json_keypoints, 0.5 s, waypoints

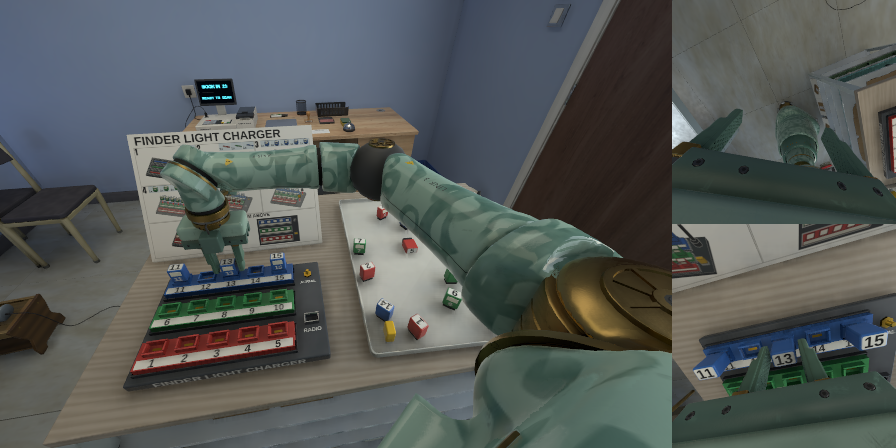R 566 -150 71, 0 1 -100, -57 -82 -1, 39. L 379 377 232, 0 0 -100, 34 -94 0, 110. Base. Head -44 39. Camera 150 -59 471, 56 -54 -62, -69 -72 0
{"right": {"points": [566.7, -150.9, 190.8, 583.1, -125.5, 71.0, 549.7, -174.0, 70.6]}, "left": {"points": [379.7, 376.9, 351.7, 401.4, 316.1, 231.4, 357.1, 438.3, 231.9]}, "base": [0.0, 0.0, 0.000], "head": [-0.763, 0.674]}

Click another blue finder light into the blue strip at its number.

{"right": {"points": [566.4, -151.0, 209.3, 582.8, -125.7, 89.5, 549.4, -174.2, 89.2]}, "left": {"points": [380.8, 376.2, 351.0, 402.4, 315.4, 230.7, 358.1, 437.6, 231.2]}, "base": [-0.1, 0.0, 0.000]}
